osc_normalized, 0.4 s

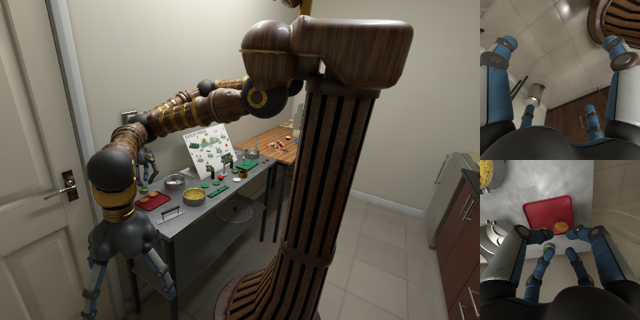R 707 46 132, -3 0 -100, 93 37 -2, 41, tips 0 -30 179, 30 0 179, 0 30 179, -30 0 179. L 289 589 239, 0 0 -100, 0 -100 0, 195, tips 0 110 179, 110 0 179, 0 -110 179, -110 0 179. Base. Camera -58 900 731, 27 -88 -40, -94 -32 6

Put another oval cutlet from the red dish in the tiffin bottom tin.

[0.022, 0.032, -0.189, -0.006, -0.014, -0.001, 0.58, 0.000, 0.000, 0.000, 0.000, 0.000, 0.000, 0.000, 0.000, 0.000, 0.000, 0.000, 0.000, 0.000, -0.002, 0.001, 0.000, 0.000, 0.000, -1.00, 0.000, 0.000, 0.000, 0.000, 0.000, 0.000, 0.000, 0.000, 0.000, 0.000, 0.000, 0.000, 0.000, 0.000, 0.000]
